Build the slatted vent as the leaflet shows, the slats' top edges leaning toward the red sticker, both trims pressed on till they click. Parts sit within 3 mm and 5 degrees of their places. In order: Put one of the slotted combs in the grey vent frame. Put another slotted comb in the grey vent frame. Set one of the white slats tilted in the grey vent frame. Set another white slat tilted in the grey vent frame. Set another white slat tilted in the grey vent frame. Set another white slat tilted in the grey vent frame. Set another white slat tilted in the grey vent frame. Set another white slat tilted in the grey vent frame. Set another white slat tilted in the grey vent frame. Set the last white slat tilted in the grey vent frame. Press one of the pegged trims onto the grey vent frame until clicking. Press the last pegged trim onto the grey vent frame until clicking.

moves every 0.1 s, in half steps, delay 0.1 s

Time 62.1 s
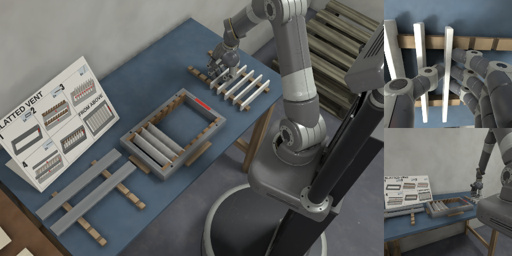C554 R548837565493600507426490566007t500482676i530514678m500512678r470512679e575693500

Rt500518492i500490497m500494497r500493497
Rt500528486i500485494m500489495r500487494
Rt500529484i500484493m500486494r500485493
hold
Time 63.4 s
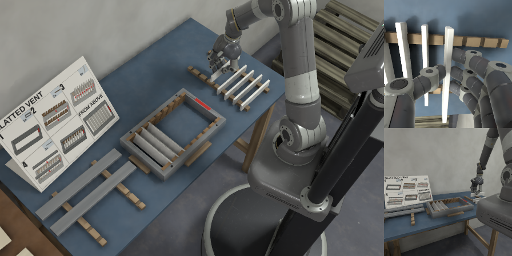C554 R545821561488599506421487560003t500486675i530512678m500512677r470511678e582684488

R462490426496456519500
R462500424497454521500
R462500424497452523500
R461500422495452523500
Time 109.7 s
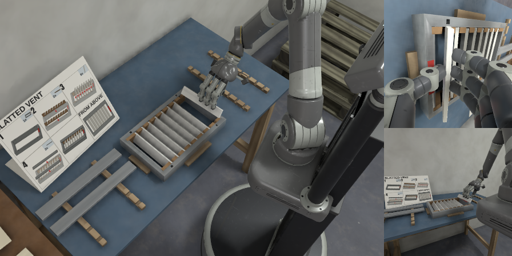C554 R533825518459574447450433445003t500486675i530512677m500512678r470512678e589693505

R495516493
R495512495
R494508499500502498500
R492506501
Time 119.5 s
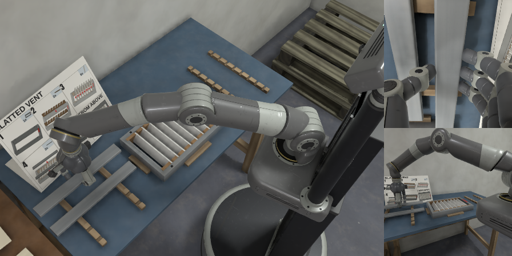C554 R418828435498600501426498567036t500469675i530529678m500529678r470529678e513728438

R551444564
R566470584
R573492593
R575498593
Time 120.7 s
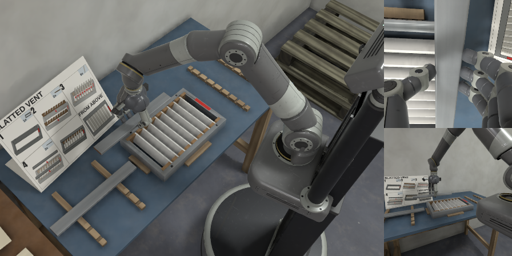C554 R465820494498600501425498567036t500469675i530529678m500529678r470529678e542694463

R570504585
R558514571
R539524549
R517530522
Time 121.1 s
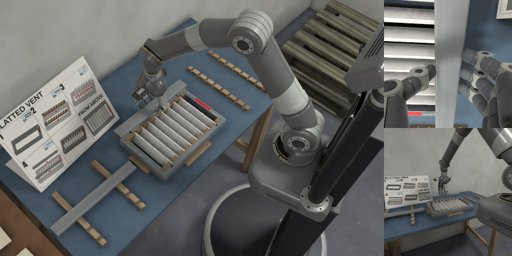C554 R478823510498600501426498567036t500469675i530529678m500529678r470529678e546692470

R504526503
R500516500
R500506500
hold
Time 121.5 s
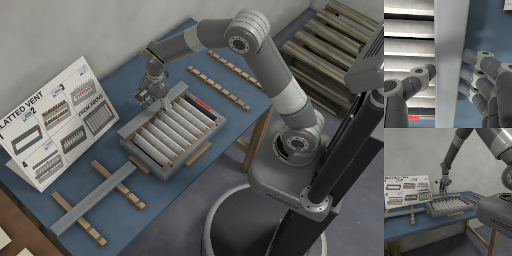C554 R479827511498600501426498567036t500469675i530529678m500529678r470529678e545694471

hold
R500506500
R502514500
R502514500
R500510500
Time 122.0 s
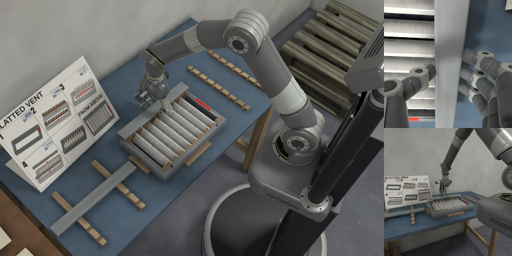C554 R479829510498600501426498567036t500469675i530529678m500529678r470529678e544695472

R500508498
R500506500
R500504500
R500504500
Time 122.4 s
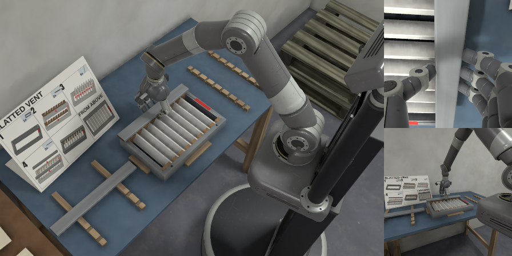C554 R479831510498600501426498567036t500469675i530529678m500529678r470529678e543696472

R500506500
hold
hold
hold
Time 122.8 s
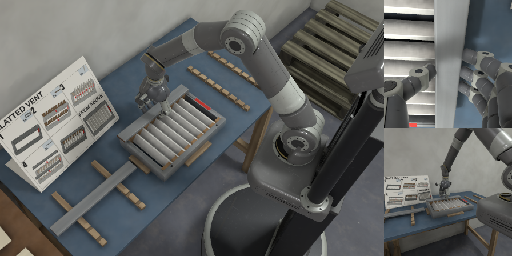C554 R479832510498600501426498567036t500469675i530529678m500529678r470529678e542696472

R500508500
R500516500
R500516500
R500522500
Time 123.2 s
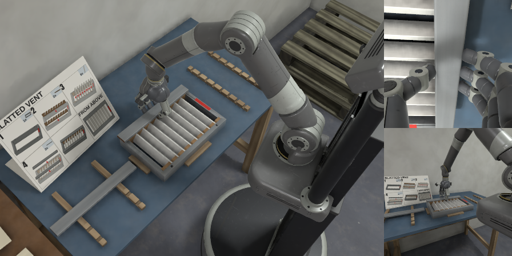C554 R479833510498600501426498567036t500469675i530528677m500528677r470528677e542696473

R502524500
R502526500
R500526498
R500524498
R500516498
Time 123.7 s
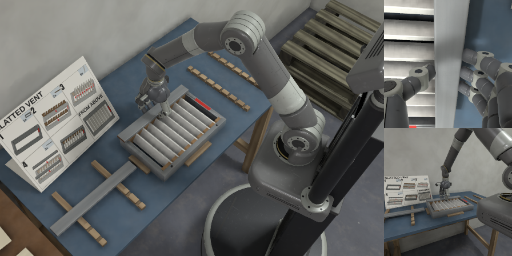C554 R479833511498600501426497567036t500469675i530528677m500528677r470528677e542697473

R502508498
R502500498
R500496498
R500494498
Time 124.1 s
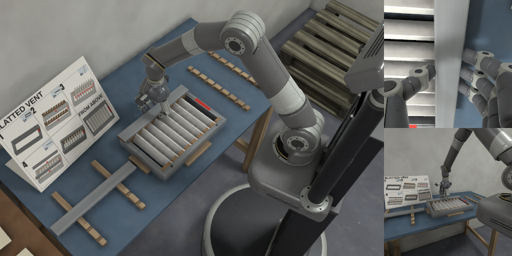C554 R479833511498600501426498567036t500469675i530528677m500528677r470528677e542696472

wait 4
R500498500t500515495i500492498m500492498r500492498
R500500500t500501500i500499500m500499500r500499500
Rt500499500i500502500m500502500r500502500
Rt500498500i500503500m500503500r500503500
Rt500497500i500504500m500504500r500504500
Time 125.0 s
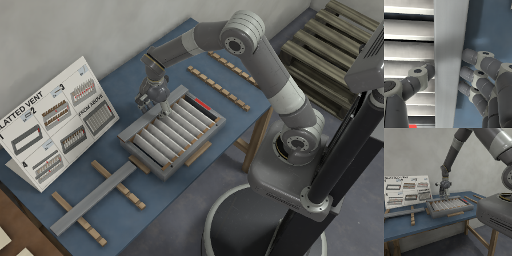C554 R479833510498600501426498567041t500466675i530531678m500531678r470531678e542696473

R502498500t500497500
R502482500t500497500
R500464498i500502500m500502500r500502500
R492448483t500498500i500502500m500502500r500502500
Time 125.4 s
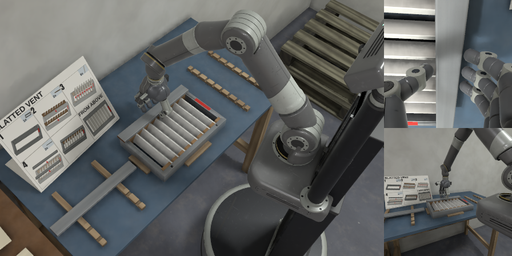C554 R479829510498600501426498567047t500463675i530534678m500534678r470534678e544694471

R481444462i500502500m500502500r500502500
R460464429
R446488398r500501500
R440502387
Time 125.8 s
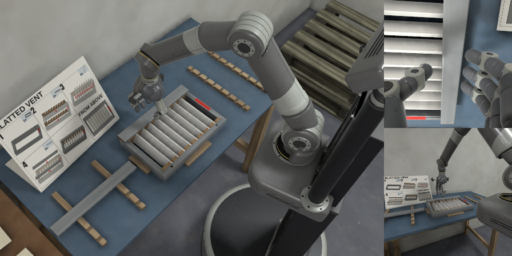C554 R471821495498600501426498567050t500462675i530535678m500535678r470535678e545692463

R440504385i500501500
R440502385
R440502387
R440502387
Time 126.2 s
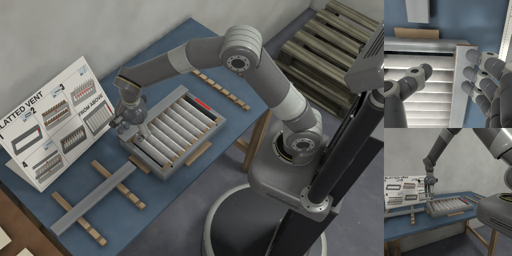C554 R459821473499600501426498567050t500462675i530536678m500535678r470536678e540694456

R440502385
R442504385
R440502385
R440502387
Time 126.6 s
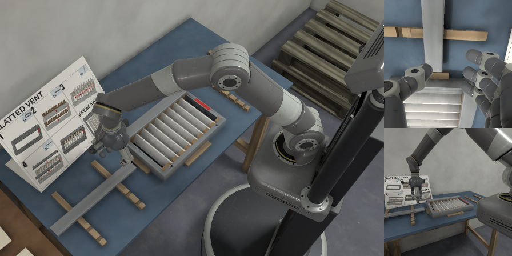C554 R444822444499600501426498567050t500462675i530536678m500535678r470536678e530703442

R443504391
R451512404
R459520423500500500500
R476530457
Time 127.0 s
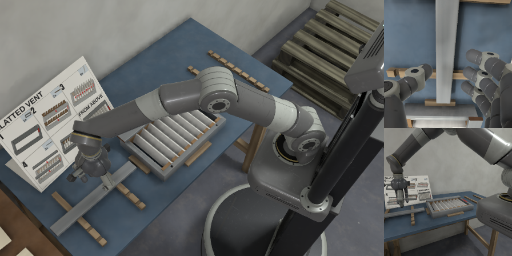C554 R433824422500600502426498567050t500462675i530536678m500535678r470536678e522714432

R492532485
R500522500
R500512502
hold
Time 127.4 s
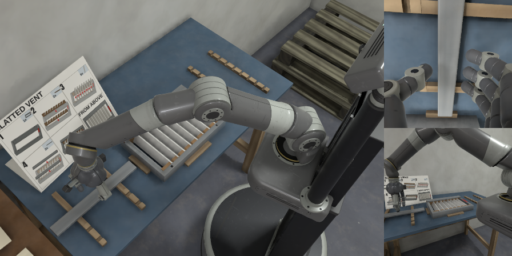C554 R431830420499600502426498567050t500462675i530536678m500535678r470536678e520717431

hold
hold
hold
hold
R500510500
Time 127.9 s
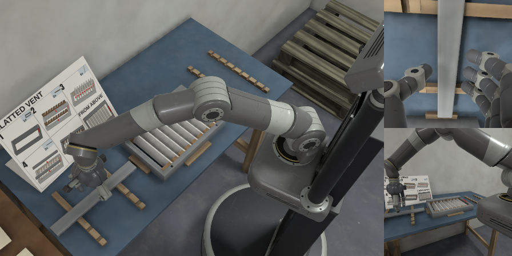C554 R431830420499600501426498567050t500462675i530536678m500535678r470536678e520717431

R500520502
R500530502
R500534502
R500530500
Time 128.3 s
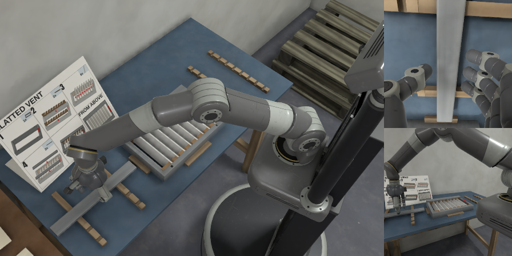C554 R431835420499600501426499567050t500462675i530536678m500535678r470536678e518720431

R500522500
R500514500
R502508500
R500504500
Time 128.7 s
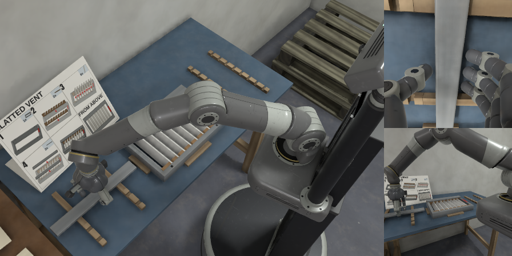C554 R431840420499600501426498567050t500462675i530536678m500535678r470536678e517722431

hold
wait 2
Rt500504500i500496500m500496500r500496500
hold
Rt500504500i500496500m500496500r500496500
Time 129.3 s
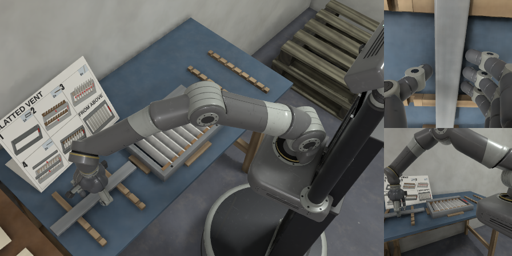C554 R431840420499600501426498567045t500465675i530534678m500533678r470533678e517722431

Rt500504500i500496500m500496500r500496500
Rt500504500i500496500m500496500r500496500
Rt500504500i500496500m500496500r500496500
Rt500500501i500501500m500501500r500501500
Rt500511497i500495499m500495499r500495499
Rt500522492i500489497m500489497r500489497
Rt500530487i500484495m500484495r500484495
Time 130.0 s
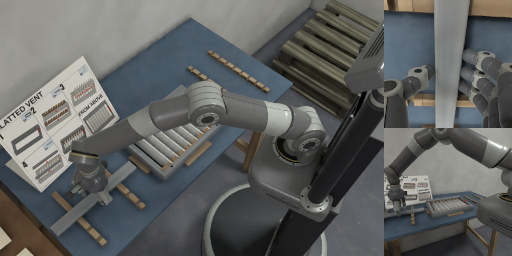C554 R431840420499600501426498567038t500469675i530530678m500530678r470530678e517722431

Rt500528488r500484495
Rt500528489i500483495m500483495r500483495
R500492502
R500480502
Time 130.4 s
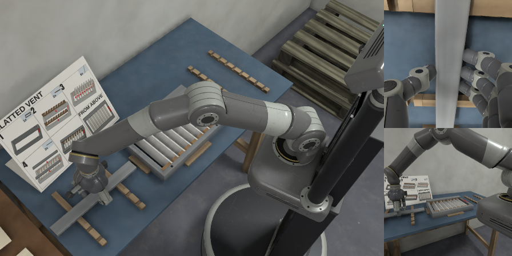C554 R431840420499600501426498567036t500470675i530530678m500530678r470530678e517722431

R502460500
R502440500
R518430512
R544430528
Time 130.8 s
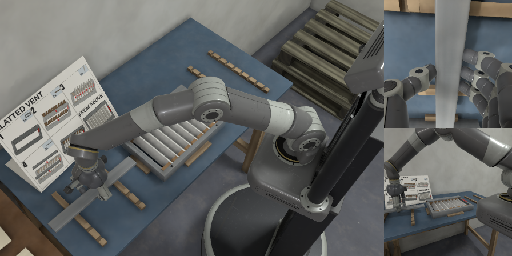C554 R433828421499600501426498567036t500470675i530530678m500530678r470530678e522714432

R575446546
R595472558
R604492565
R608500564
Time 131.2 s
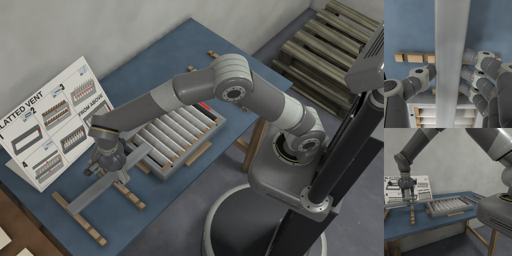C554 R452821433498600501426498567036t500470675i530530678m500530678r470530678e536697438

R608498564
R608498564
R606498566
R606498566
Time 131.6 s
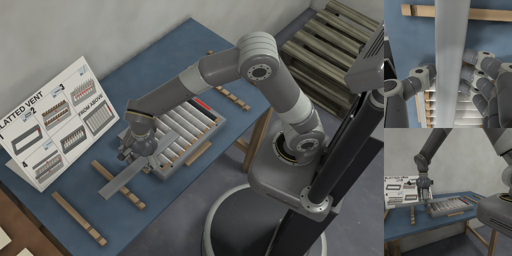C554 R477821448498600501426498567036t500470675i530530678m500530678r470530678e552686444

R606496564
R608496564
R606498566
R606498566
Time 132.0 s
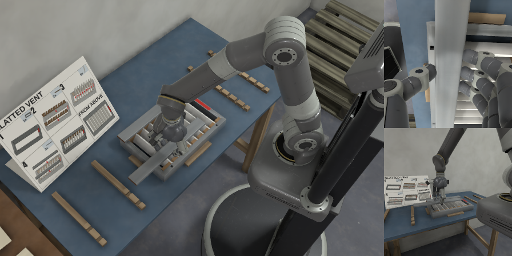C554 R501820462498600501426498567036t500470675i530530678m500530678r470530678e568678449

R597504560
R583514549
R557524535
R524530517
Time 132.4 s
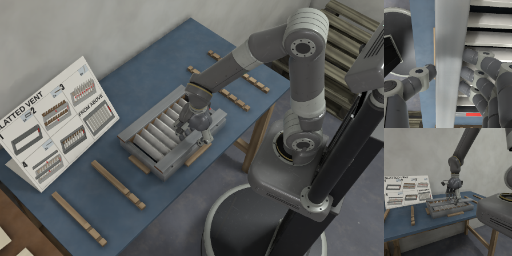C554 R519823473498600501426498567036t500470675i530530678m500530678r470530678e577676452

R505526505
R500516500
R500506500
R500502500
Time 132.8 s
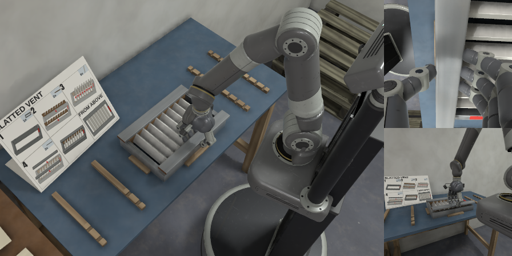C554 R520827474499600501426498567036t500470675i530530678m500530678r470530678e573677453

hold
hold
R500498500
R500502500
R500510500
